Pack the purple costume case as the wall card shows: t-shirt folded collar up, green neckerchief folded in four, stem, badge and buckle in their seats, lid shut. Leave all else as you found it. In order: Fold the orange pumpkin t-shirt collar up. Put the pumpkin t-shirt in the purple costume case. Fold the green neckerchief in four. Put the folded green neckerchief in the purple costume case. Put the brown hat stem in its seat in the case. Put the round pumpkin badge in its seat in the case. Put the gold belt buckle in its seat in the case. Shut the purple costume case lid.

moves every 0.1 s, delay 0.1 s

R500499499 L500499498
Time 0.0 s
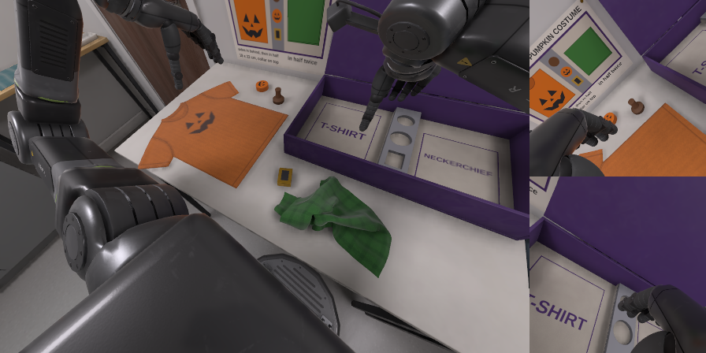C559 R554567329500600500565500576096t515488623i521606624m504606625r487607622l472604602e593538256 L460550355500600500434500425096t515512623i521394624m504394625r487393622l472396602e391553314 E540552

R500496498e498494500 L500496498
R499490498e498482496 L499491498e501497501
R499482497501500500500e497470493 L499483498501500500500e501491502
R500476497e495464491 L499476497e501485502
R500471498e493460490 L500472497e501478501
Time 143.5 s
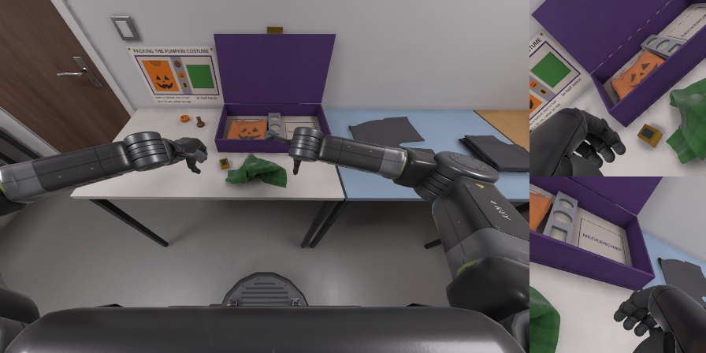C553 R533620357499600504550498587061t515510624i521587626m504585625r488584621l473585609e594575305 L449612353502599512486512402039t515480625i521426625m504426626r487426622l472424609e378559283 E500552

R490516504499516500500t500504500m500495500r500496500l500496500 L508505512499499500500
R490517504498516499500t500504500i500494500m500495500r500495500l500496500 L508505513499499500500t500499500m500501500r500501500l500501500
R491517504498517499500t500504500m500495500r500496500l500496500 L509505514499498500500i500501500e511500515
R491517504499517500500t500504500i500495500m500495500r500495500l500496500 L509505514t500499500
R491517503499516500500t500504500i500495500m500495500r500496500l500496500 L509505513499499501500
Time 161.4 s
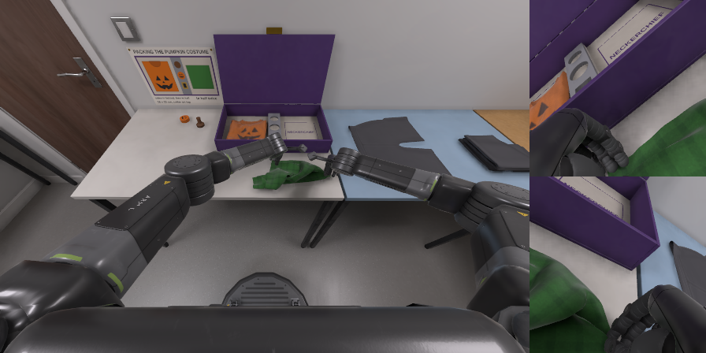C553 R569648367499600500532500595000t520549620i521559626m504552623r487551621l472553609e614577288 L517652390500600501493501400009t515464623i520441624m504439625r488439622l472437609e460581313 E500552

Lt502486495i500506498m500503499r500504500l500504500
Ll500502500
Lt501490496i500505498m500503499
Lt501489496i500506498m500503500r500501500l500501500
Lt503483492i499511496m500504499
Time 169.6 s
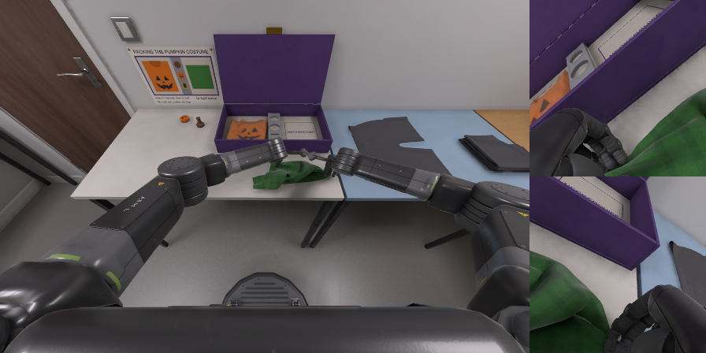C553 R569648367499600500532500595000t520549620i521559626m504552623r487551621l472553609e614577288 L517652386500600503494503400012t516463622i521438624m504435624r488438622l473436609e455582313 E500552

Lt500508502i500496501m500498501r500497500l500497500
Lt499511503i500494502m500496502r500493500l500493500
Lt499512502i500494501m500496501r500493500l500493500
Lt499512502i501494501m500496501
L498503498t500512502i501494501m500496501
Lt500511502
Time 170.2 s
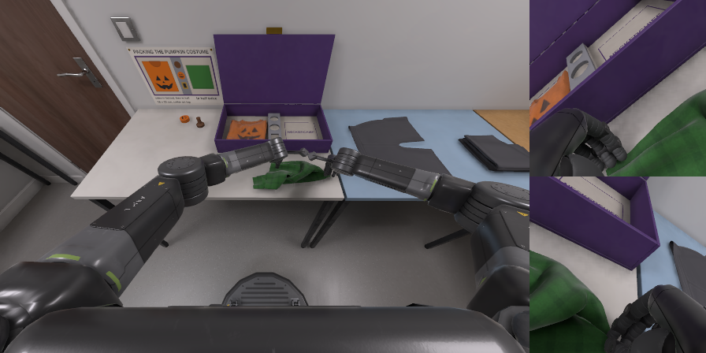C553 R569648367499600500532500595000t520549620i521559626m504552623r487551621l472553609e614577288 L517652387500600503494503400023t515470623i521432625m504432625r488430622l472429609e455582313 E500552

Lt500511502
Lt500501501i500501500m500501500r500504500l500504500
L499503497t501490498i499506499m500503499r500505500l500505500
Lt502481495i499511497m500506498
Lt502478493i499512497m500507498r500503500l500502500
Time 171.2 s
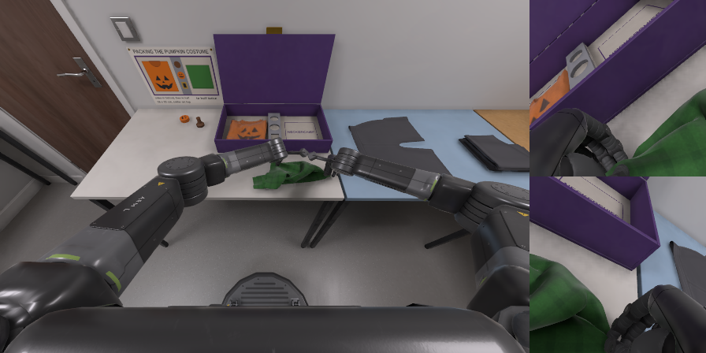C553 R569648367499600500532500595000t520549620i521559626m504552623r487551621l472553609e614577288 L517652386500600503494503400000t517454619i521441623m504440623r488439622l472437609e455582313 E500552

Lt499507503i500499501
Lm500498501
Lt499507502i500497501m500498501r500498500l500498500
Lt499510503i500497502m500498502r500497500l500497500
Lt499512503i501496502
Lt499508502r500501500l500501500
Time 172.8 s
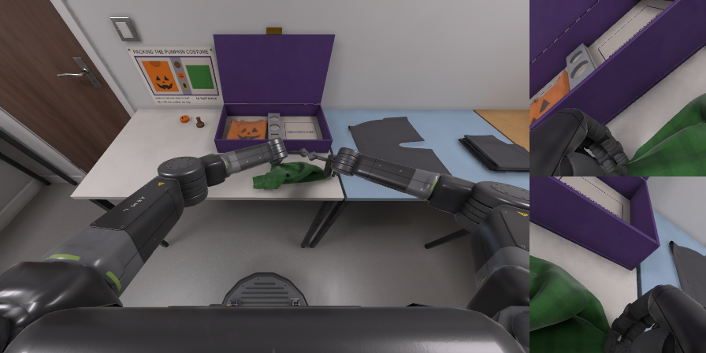C553 R569648367499600500532500595000t520549620i521559626m504552623r487551621l472553609e614577288 L517652386500600503494503400000t516453620i522442624m504445623r488444622l473443610e455582313 E500552

Lt505470481m500508497r500502500l500502500
Lt508469480i502523490m501508496
hold
Lm501509496
Lr500501500l500501500
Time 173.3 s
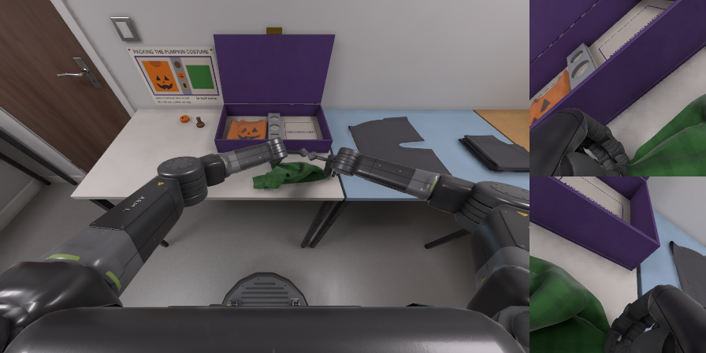C553 R569648367499600500532500595000t520549620i521559626m504552623r487551621l472553609e614577288 L517652387500600503494503400000t515452620i522443624m504444624r488446622l473445609e455582313 E500552

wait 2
R499496500500499500500 L498499497m501510495
R499492502 L497494497
R499486504501498499500 L495487497500500500500
R499483504502497499500 L493481497501501500500
R499480504502496499500 L492477496
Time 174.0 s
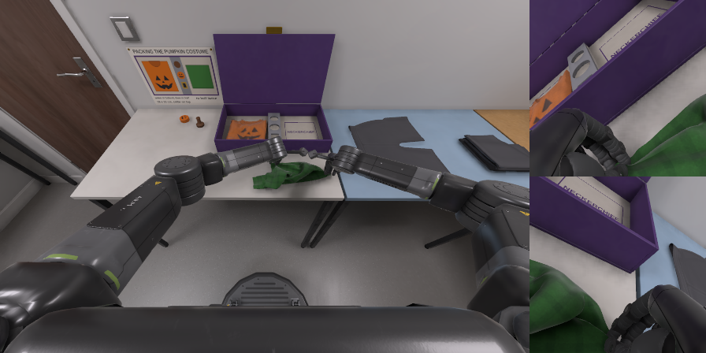C553 R569645368500600500530500595000t520549620i521559626m504552623r487551621l472553609e615575288 L516649385500600503494503400000t515452620i522443625m505445624r488447622l472445609e451581313 E500552

R499479504502496499500 L491475496501500500500
R498479504501496499500 L492475495
R498479503501496500500 L491475495501500500500
R498478502502496500500 L491476495e484488503
R499478500502496500500 L490476495501500500500e485486504
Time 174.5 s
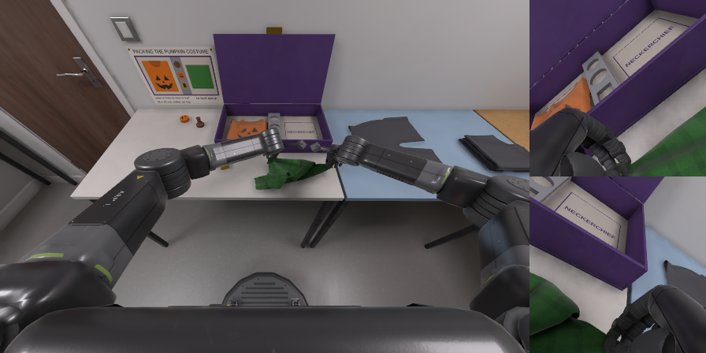C553 R569635370500600503524497597000t520549620i521559626m504552623r487551621l472553609e617572288 L512638384500600505493505400000t516452620i522443625m505445624r488447622l472445609e442576315 E500552

R498478499502496499500 L490476495
R497478498502497499500 L489476494501499500500
R495477498502497500500 L489475494502499499500
R495477498502497500500e503489500 L489476493502499500500
R494477498502497500500 L488476493502499500500
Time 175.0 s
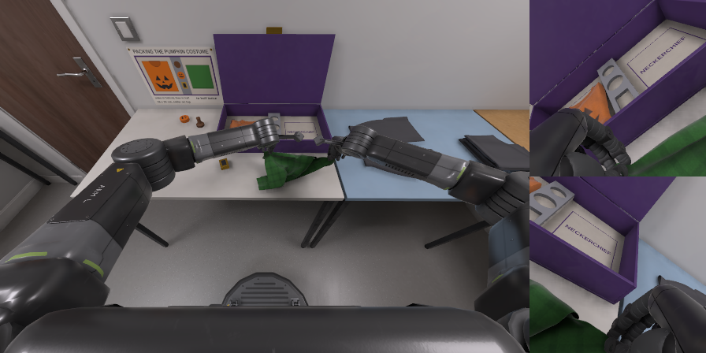C553 R568625370501600506518494598000t520549620i521559626m504552623r487551621l472553609e619567287 L508626382501600507494507400000t516452620i522443625m505445624r488447622l472445609e434571316 E500552

R493478498502497499500 L489477492
R493477498502497500500 L487477492501499500500
R493477498502497500500 L488476492501499500500
R493477498502497500500 L489476492502499500500
R493477498502497499500 L489477492502499500500
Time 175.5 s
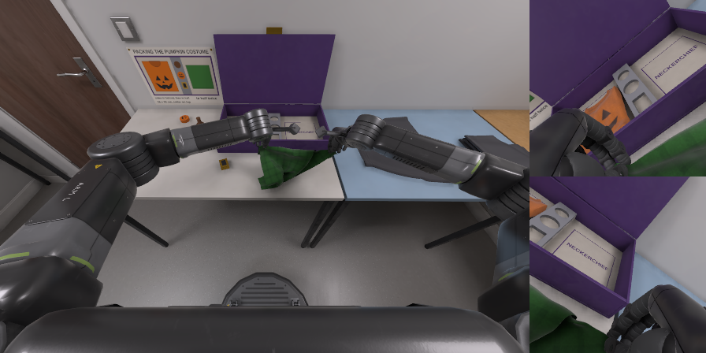C553 R565614370501600510513490599000t520549620i521559626m504552623r487551621l472553609e620564287 L502615379500600510496510401000t516452620i522443625m505445624r488447622l472445609e427567316 E500552

R493476498502497499500 L490477492e488488499
R494476497502497500500 L489476492501499500500e490486500
R494476497502497500500 L490476492501499500500
R494476497502497500500 L491477492502499500500
R494476497r500499500 L492476491502499500500
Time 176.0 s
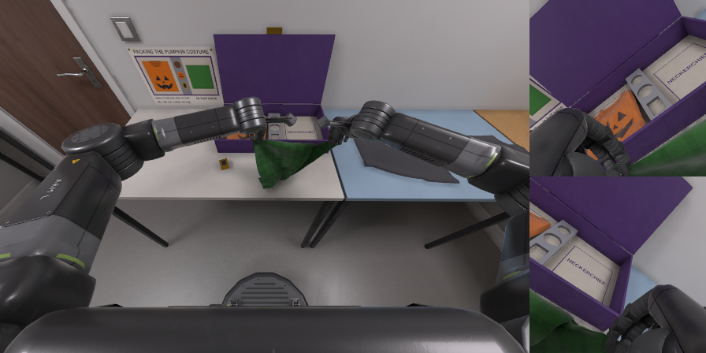C553 R562603369501599513508487599000t520549620i521559626m504552623r487551621l472553609e621560287 L498604375500599512497512401000t516452620i522443625m505445624r488447622l472445609e422561316 E500552

R495476497502498500500 L492476491502499500500
R495476497503498499500 L493475492502500500500
R495476496e502488500 L494476491502500500500
R495475495503499500500 L493476491503500500500
R496475494 L493475491e492487498
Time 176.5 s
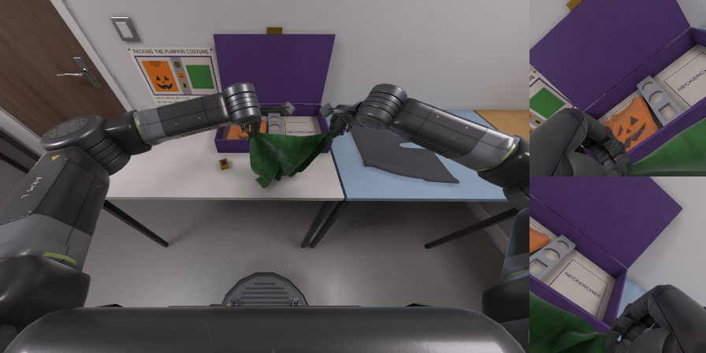C553 R560592368501599517505483598000t520549620i521559626m504552623r487551621l472553609e621555287 L495593372500599516498516401000t516452620i522443625m505445624r488447622l472445609e418556315 E500552

R496476493502499500500 L494476491502500500500e492486498
R496475493503499500500 L494475491502500500500
R496476493503499500500 L494476491503500500500
R496475492503499500500 L495475490503500500500
R496475492502498499500 L495476490502500500500
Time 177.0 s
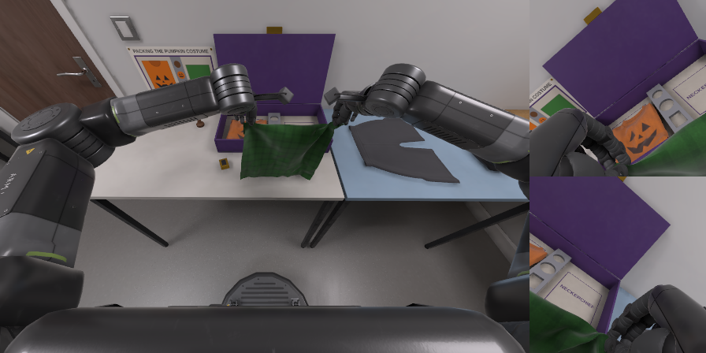C553 R559580366501598521504479598000t520549620i521559626m504552623r487551621l472553609e622552286 L492581368501598521498521402000t516452620i522443625m505445624r488447622l472445609e414550314 E500552

R496475492502498500500 L495475490502500500500
R496476492502499500500 L496477491502500500500
R497478492503499500500 L497479491502500500500
R497482493 L497483493502500500500
R498487495 L498487494
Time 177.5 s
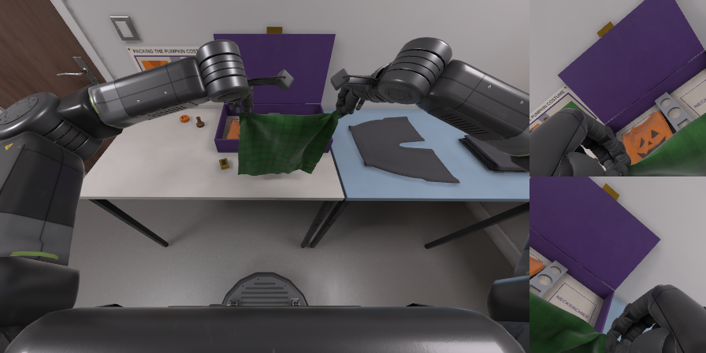C553 R557569363500597525502475597000t520549620i521559626m504552623r487551621l472553609e622548286 L490570364500597524498524403000t516452620i522443625m505445624r488447622l472445609e413546313 E500552

R498491497 L498491497501500500500
hold
L499499499
hold
R499499499501500500500
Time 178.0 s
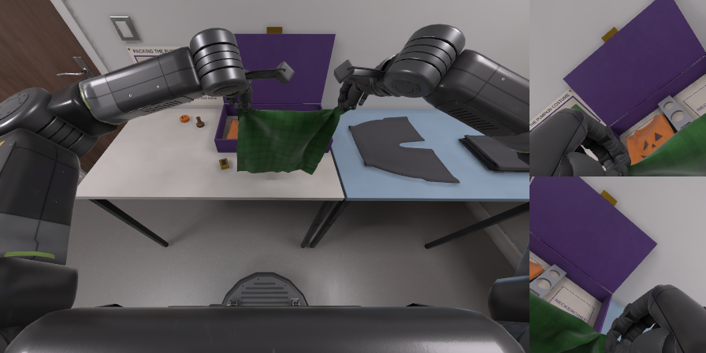C553 R557567362500597525502475597000t520549620i521559626m504552623r487551621l472553609e622547286 L490568363500597525498525403000t516452620i522443625m505445624r488447622l472445609e413545313 E500552

hold
hold
hold
hold
hold
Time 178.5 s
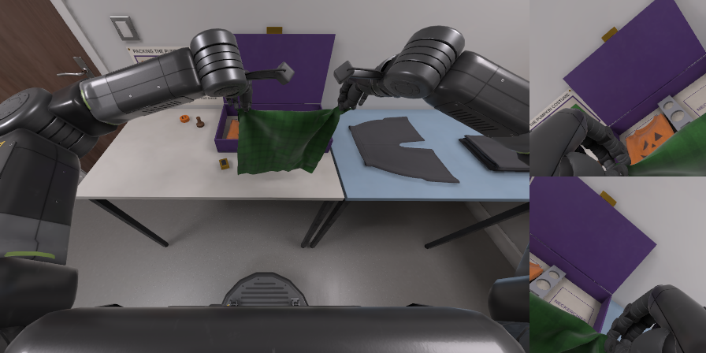C553 R557567362500597526502474597000t520549620i521559626m504552623r487551621l472553609e622548286 L490568363500597525498525403000t516452620i522443625m505445624r488447622l472445609e413545313 E500552

R498499498
hold
hold
hold
hold
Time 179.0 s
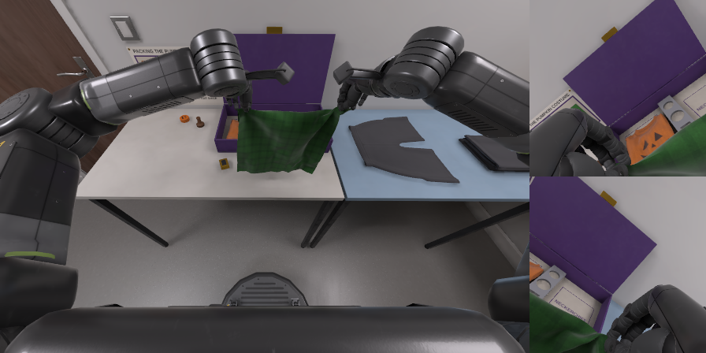C553 R557567362500597526502474597000t520549620i521559626m504552623r487551621l472553609e622548286 L490568363500597525498525403000t516452620i522443625m505445624r488447622l472445609e413545313 E500552

hold
hold
hold
hold
hold
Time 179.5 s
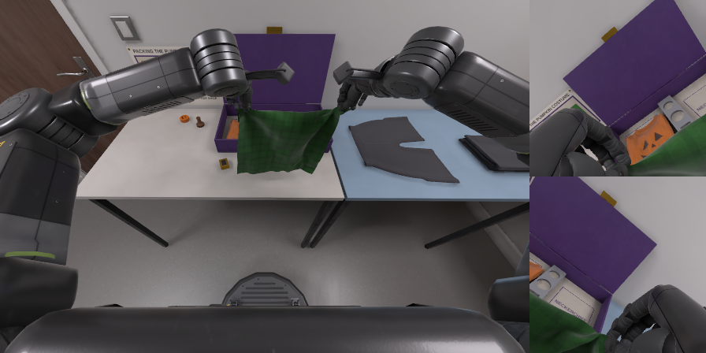C553 R557567362500597526502474597000t520549620i521559626m504552623r487551621l472553609e622548286 L490568363500597525498525403000t516452620i522443625m505445624r488447622l472445609e413545313 E500552

hold
hold
hold
hold
hold
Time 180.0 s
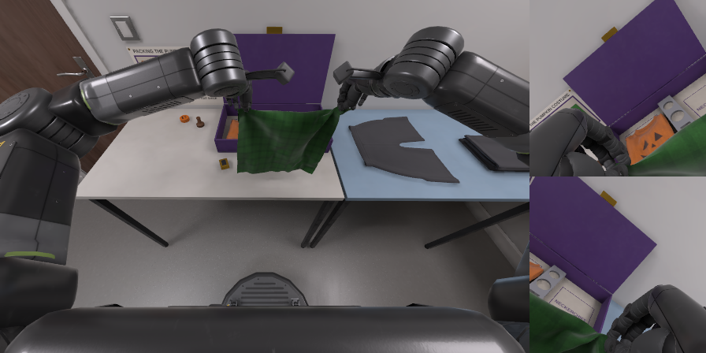C553 R557567362500597526502474597000t520549620i521559626m504552623r487551621l472553609e622548286 L490568363500597525498525403000t516452620i522443625m505445624r488447622l472445609e413545313 E500552

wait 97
R499499495 L498501495e498498499
R498500491e502497497 L497503490e496500498
R498501487 L496506486e493501497
R498502485 L496508484
R498505484 L495512483
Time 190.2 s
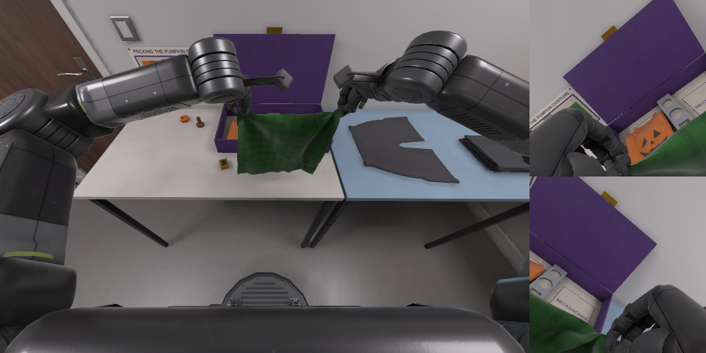C553 R556568358500596526502474596000t520549620i521559626m504552623r487551621l472553609e624547284 L489570359500597525498525403000t516452620i522443625m505445624r488447622l472445609e411545312 E500552

R498506485 L496512484
R497508487 L496513487
R498509489499500499500 L496514489
R498510491 L497515492501500500500
R499510494 L498515494
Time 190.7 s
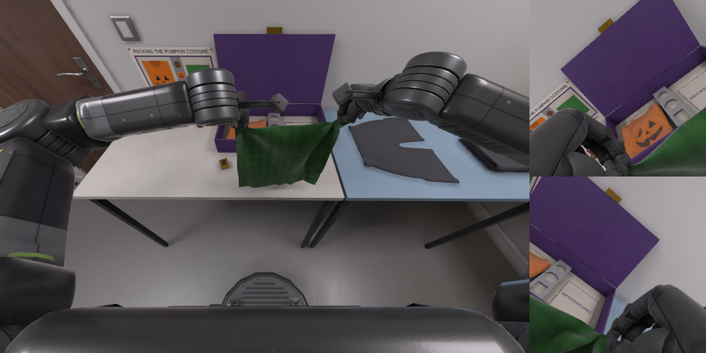C553 R556572352501597526502474597000t520549620i521559626m504552623r487551621l472553609e625549282 L487577353500597526498526403000t516452620i522443625m505445624r488447622l472445609e408549311 E500552

R499512496 L498516496
R500513499 L499516499
R499515502 L499517502
R499517505 L499517505
R499516507 L499516507
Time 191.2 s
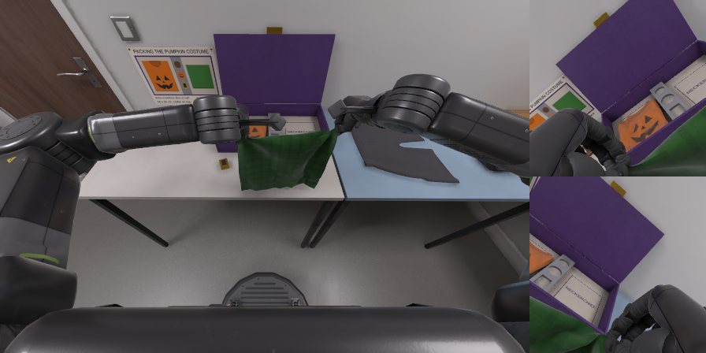C553 R556579353501597525502475597000t520549620i521559626m504552623r487551621l472553609e625552282 L487586354500597526498526403000t516452620i522443625m505445624r488447622l472445609e408555311 E500552

R499514508 L499515508499500500500e501504500
R499512509499500500500 L499513509
R499512509 L499511510498500500500
R500511511499500500500 L499511511
R499510513499500500500 L499511513
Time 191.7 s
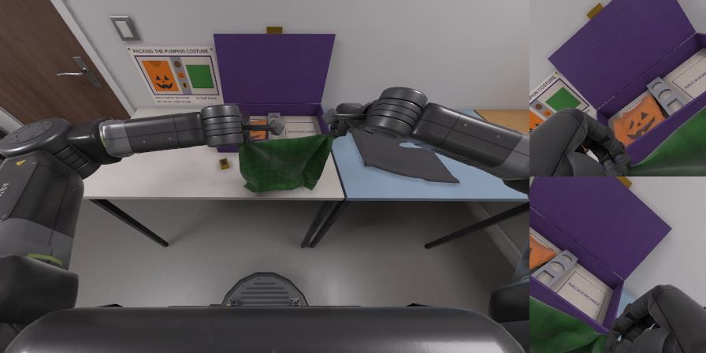C553 R556586358501597524502476597000t520549620i521559626m504552623r487551621l472553609e624555283 L487593359500597524498524403000t516452620i522443625m505445624r488447622l472445609e408557311 E500552

R499510514e494502507 L500511514499500499500
R499510515498500500500e495500507 L500509515498500499500
R500510515 L499509515
R499509516499500500500 L499510516499500500500
R499509516499500500500 L499510516499500500500
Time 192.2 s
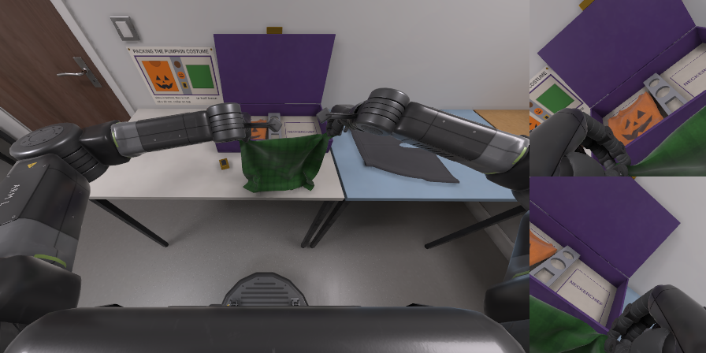C553 R556592365501598521502479598000t520549620i521559626m504552623r487551621l472553609e621556287 L488598367501598521498521402000t516452620i522443625m505445624r488447622l472445609e410560311 E500552

R500509517499500500500 L499509517499500500500
R500509516499500500500 L499509517499500500500
R500509516499500500500 L499509516499500500500
R499509516499500500500 L500509515499500500500
R499510516498500500500 L499510515499499500500
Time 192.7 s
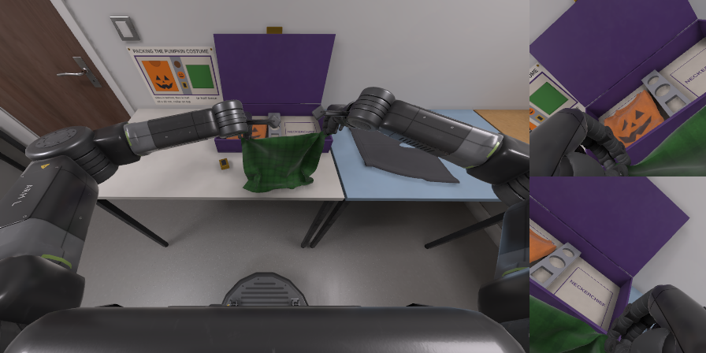C553 R556597374501598518502482598000t520549620i521559626m504552623r487551621l472553609e618558291 L488603375500598519498519402000t516452620i522443625m505445624r488447622l472445609e413562312 E500552

R499510515 L499510515499500500500e507501503
R499510514499500500500 L499510514499500500500
R499510514499500500500 L499509514499500500500
R500510514 L499510514498500500500
R500510514499500500500 L499510514
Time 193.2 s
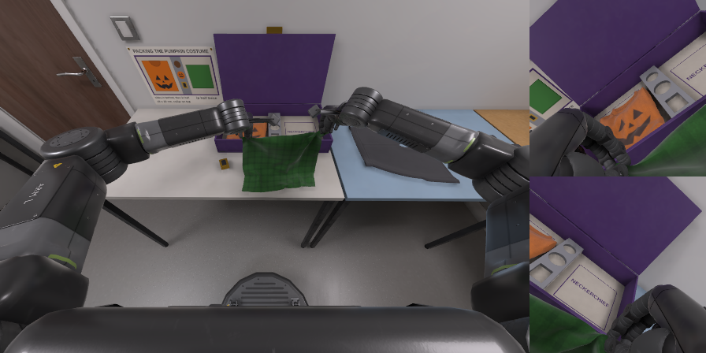C553 R556603382500599515502485599000t520549620i521559626m504552623r487551621l472553609e613561295 L488609383500599516498516401000t516452620i522443625m505445624r488447622l472445609e416563313 E500552

R499510513499500500500 L500510514499500499500
R499510513499500500500 L499511514
R499510514499500500500 L499511514499500500500
R500510514499500500500e489500509 L500510514499500500500
R500510514499500500500 L500510514499500500500
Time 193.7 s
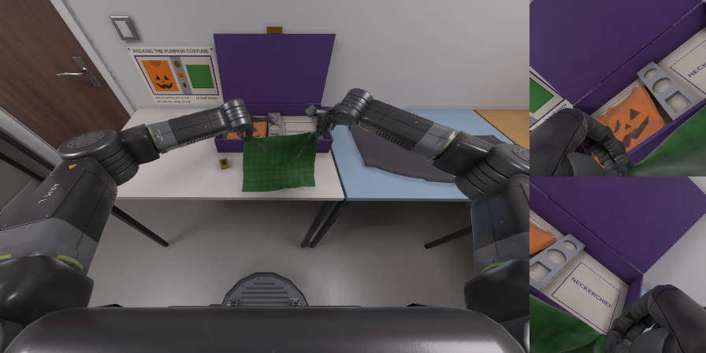C553 R556609389500599513502487599000t520549620i521559626m504552623r487551621l472553609e609563298 L488615390500599513498513401000t516452620i522443625m505445624r488447622l472445609e421566314 E500552

R500510514499500499500 L500510514499500500500
R499511513499500500500 L499511514499500500500
R499510513499500500500 L499510514499500500500
R499509514499500500500 L499510513499500500500
R500509513499500500500 L499509512499500500500
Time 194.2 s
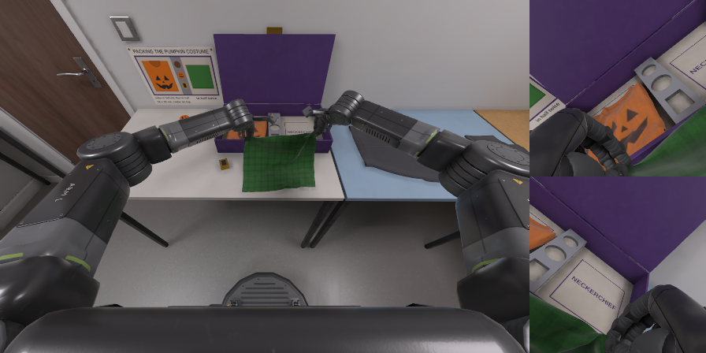C553 R557615396500599510502490599000t520549620i521559626m504552623r487551621l472553609e603564302 L488621397500599511498511401000t516452620i522443625m505445624r488447622l472445609e427568316 E500552

R499509511499500500500 L499508511499500500500
R500507509499500500500 L499506509
R499504507 L500504507
L499502503
L500500500500500499500
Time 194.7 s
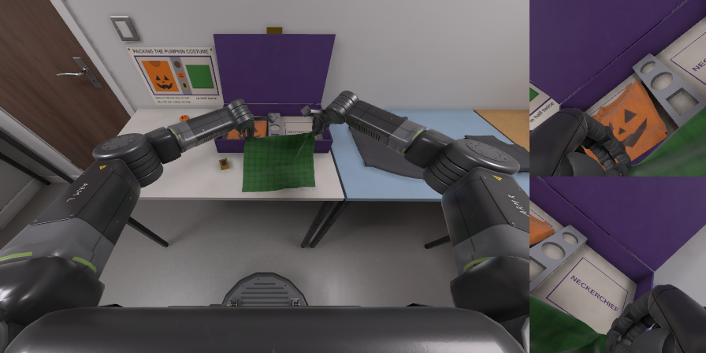C553 R557618400500600509502491600000t520549620i521559626m504552623r487551621l472553609e599566304 L488624401500600509498509400000t516452620i522443625m505445624r488447622l472445609e432569316 E500552

R499499499 L499499499
hold
hold
L499499499
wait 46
R499499496 L499499496
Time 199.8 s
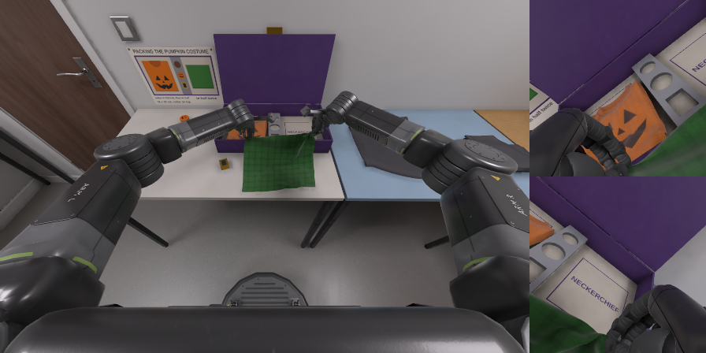C553 R557618400500600509502491600000t520549620i521559626m504552623r487551621l472553609e599566305 L488624402501600509498509400000t516452620i522443625m505445624r488447622l472445609e432569316 E500552

R499499493 L499499492
R498500490501500500500 L498500488501499500500e492499499
R497500488502500500500 L499500485502500500500
R497502487502500500500 L498501484503500501500
R498503486502500500500 L498502483
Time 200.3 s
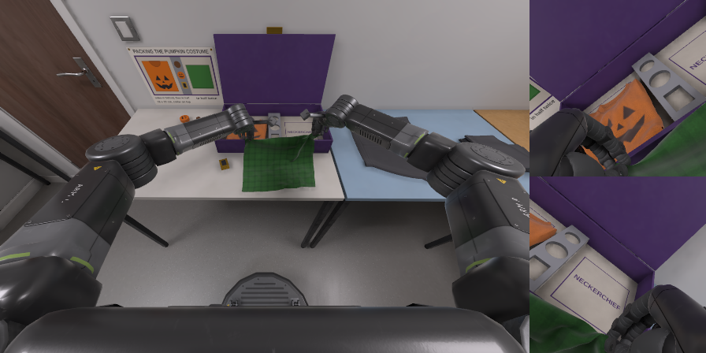C553 R556619396500599511502489599000t520549620i521559626m504552623r487551621l472553609e602567302 L488625397500599512498512401000t516452620i522443625m505445624r488447622l472445609e427569315 E500552

R497504485502500500500 L498502483502499500500
R498504485503500500500 L499502483502499500500
R498505485 L499503484502500500500
R499506486502500500500 L499504485502500500500
R498508486502500500500e507503494 L498506486503500500500
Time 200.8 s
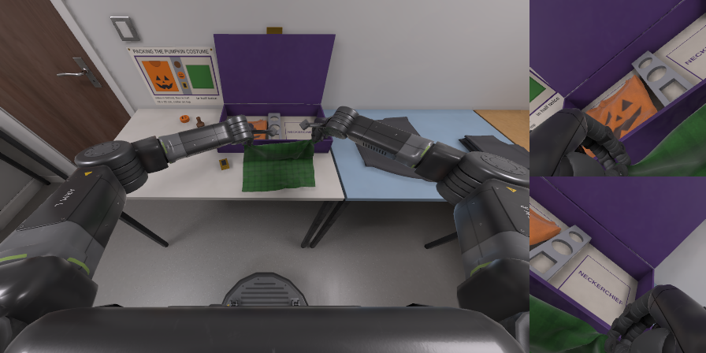C553 R555622390500599515502485599000t520549620i521559626m504552623r487551621l472553609e607569298 L487627389500599515499515401000t516452620i522443625m505445624r488447622l472445609e421572313 E500552

R498508486503500500500 L498507486503500500500
R498509485503500500500 L498507486e493504496
R498510485503500500500 L499507487502500500500e494503496
R499511485 L499508487503500500500e494505496
R499512486502499500500 L499509487503500500500
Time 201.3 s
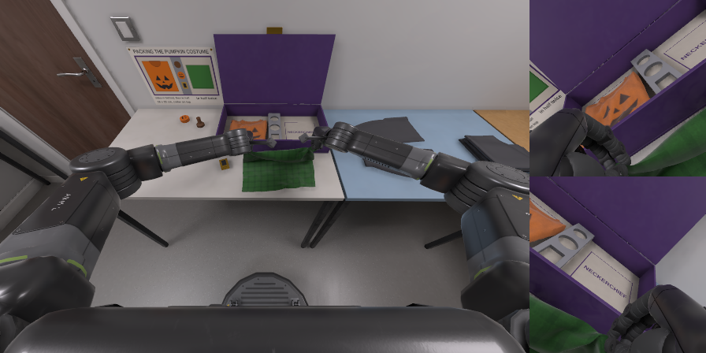C553 R555627384500598519502481598000t520549620i521559626m504552623r487551621l472553609e610572295 L487631384500598520499520402000t516452620i522443625m505445624r488447622l472445609e418575311 E500552

R498512486503499500500 L498509487503500500500
R498511486503500500500 L498509488
R498511486503500500500 L498509488502500500500
R498511487503500499500 L499508488503500500500
R498511487 L499508488
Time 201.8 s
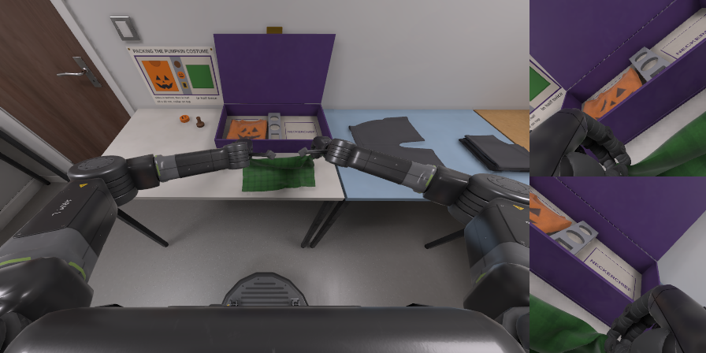C553 R554633377501597524502476597000t520549620i521559626m504552623r487551621l472553609e612576291 L486635378500597524499524403000t516452620i522443625m505445624r488447622l472445609e415578309 E500552

R498511487502500500500 L499509488502500500500
R499511488502500500500 L498509489502500500500
R499511488502500500500 L498510489503500500500
R498511488502500500500 L498510489
R498512487502500500500 L499510489502500500500
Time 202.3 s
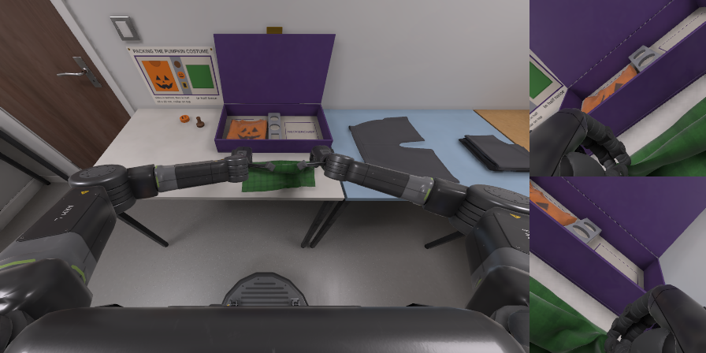C553 R553639372501596527502473596000t520549620i521559626m504551623r487551621l472553609e614580287 L486640373500596528499528404000t516452620i522443625m505445624r488447622l472445609e413583306 E500552

R498512487503500500500 L499509488502500500500e498505496
R498511487 L499510488502500500500e498505496
R498511488502500500500 L499509489502500500500
R499511488 L499510488
R499511488e501504496 L499509489
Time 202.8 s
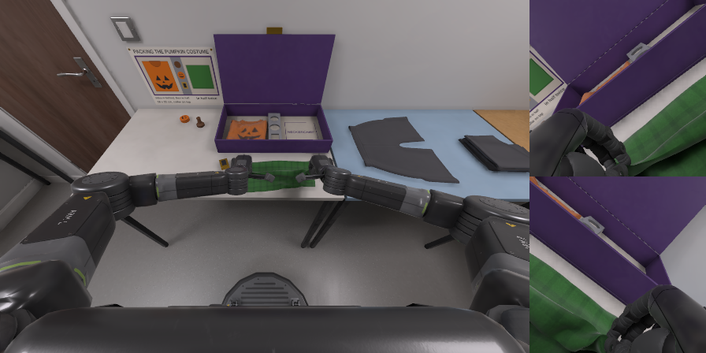C553 R553645367501595530502470595000t520549620i521559626m504551623r487551621l472553609e614585284 L485645368500595530499530405000t515452620i522443625m505445624r488447622l472445609e412586304 E500552

R499509489 L498508490
R499507491 L499506492
R499505493 L499505494
L499502496
R500500498
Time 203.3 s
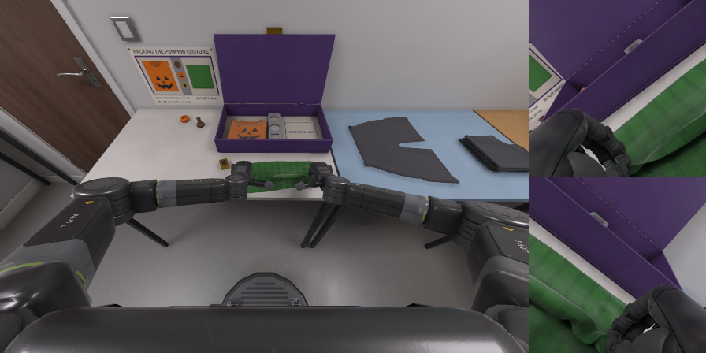C553 R552649363501595530502470595000t520549620i521559626m504551623r487551621l472553609e615586282 L485649365500595530499530405000t515452620i522443625m505445624r488447622l472445609e412588303 E500552

hold
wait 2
Rt501528483i499475489m500494497r500501500 Lt504475485i497519492m500508496
R499498500498500500500t498513493i499484494m500499499r500504500l500503500 L500498500499500500500t504478488i497517493m500507497
R499498500497500500500t496493502i500495499m500506502r500507500l500506500 L500498500497500499500t503486493i499513495m500505498r500499500l500499500
R499497500496500500500t496487503i501498499m500507502r500507500l500506500 L500497501496500499500t503501501i502505499m500499501r500495500l500495500
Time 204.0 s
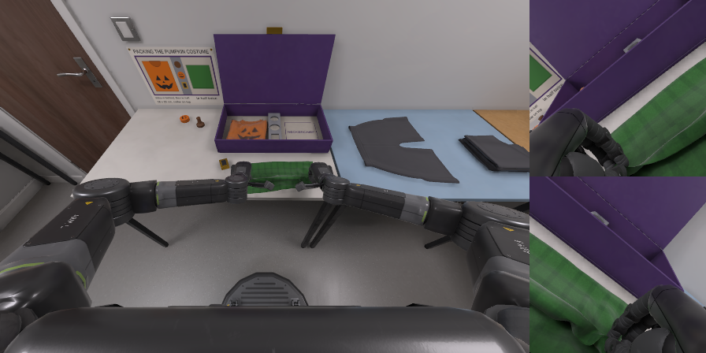C553 R553649363501596529502471596000t519548621i520560626m504552623r487553621l472555609e615585283 L485649365500596529499529404000t514452620i519443625m504445624r488447622l472445609e412588303 E500552

R500497500496500500500t495481504i501503499m500511502r500508500l500507500 L499498500495500500500t501515503i501496500m500493501r500491499l500493500
R500497501495500500500t497487503i501502500m500505501r500503500l500504500 L500497500495501500500t501514503i500498500m500496501r500494500
R499498501495500500500t499491501i500507501m500507501r500506500l500507500 L500497500495501500500t500518503i500492501m500492501r500492500l500493500
R499497501495500500500t500499500i500502500m500502500r500503500l500504500 L499497501495500500500t500506501i500497500m500497500r500497500l500496500
R499497500495500500500t500495500i500507500m500506500r500508500l500508500 L499498501495500500500t500507500i500493500m500493500r500493500l500492500
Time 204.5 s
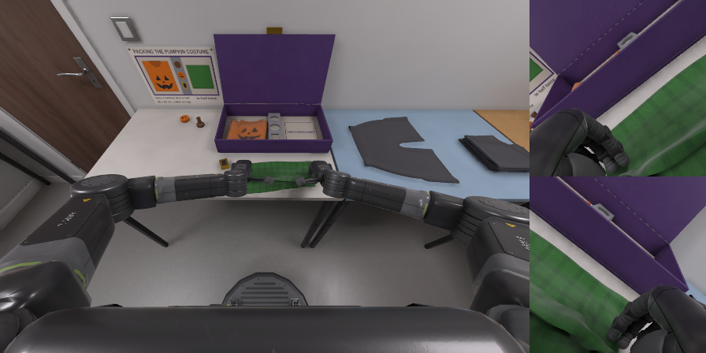C553 R553648363500598521502479598019t515529625i521563626m504564626r487563621l472565609e614583285 L485648365500598521498521402018t515470624i521437625m504437625r488437622l472436610e412586304 E500552

R500498500494500500500t500500499i500501500m500501500r500502500l500501500 L500498501495500500500t500501500i500498500m500498500r500498500l500497500
R499498500494500500500t500495500i500506500m500505500r500506500l500505500 L500498500495500499500t500506500i500493500m500494500r500494500l500493500
R499497501495500500500t500499500i500501500m500501500r500501500l500501500 L500497500495500499500t500502500i500498500m500498500r500498500l500498500e501492505
R499497500495500500500t500493500i500507500m500506500r500506500l500507500 L499498500495500500500t500507500i500493500m500493500r500493500l500493500
R500498500496500500500t500498500i500501500m500501500r501501500l500502500 L499498500495500500500t500502500i500498500m500498500r500498500l500498500
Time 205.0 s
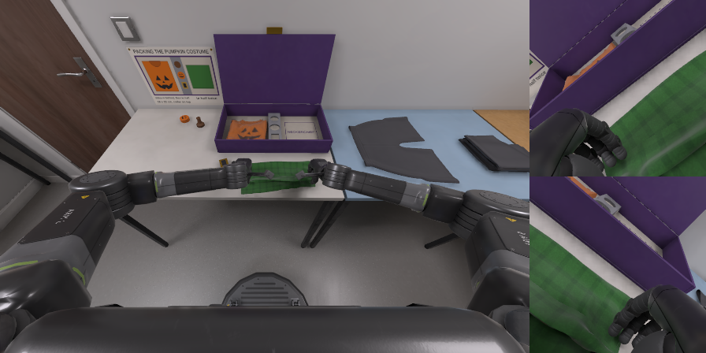C553 R552648363500599512502488599028t514526625i521568625m504568626r487569621l472571609e613581287 L485648365501599513498513401029t515475624i521431625m504431625r488431622l472429610e413583306 E500552

R500498500496500500500t501494500i500506500m500506500r501506500l500506500 L500498500496500500500t500507500i500493500m500493500r500493500l500493500
Rt501493500i500506500m500507500r500506500l500506500 L500498500497500500500t500506500r500494500l500494500
hold
Li500498500
hold
